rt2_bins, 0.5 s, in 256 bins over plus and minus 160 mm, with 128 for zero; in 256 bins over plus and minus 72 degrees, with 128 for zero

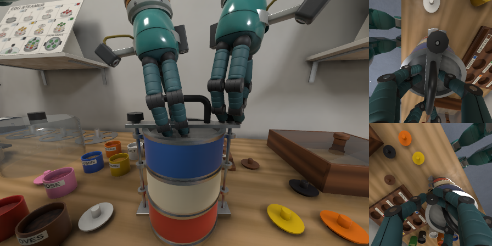R 406 -37 199, -1 -1 -100, -86 52 0, 13, tips 0 -15 145, 12 12 145, -12 18 146. L 389 57 180, 1 -20 -98, 98 18 -3, 30, tips 0 23 144, 12 -24 144, -12 -24 146. Base. Head 9 14. Camera 199 13 230, 96 14 -24, 15 -99 0

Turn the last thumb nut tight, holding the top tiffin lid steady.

0 129 130 128 128 128 209 208 128 108 135 128 140 130 128 148 134 128 128 128 128 128 128 188 128 128 128 128 128 128 128 128 128 128 128 128 128 128
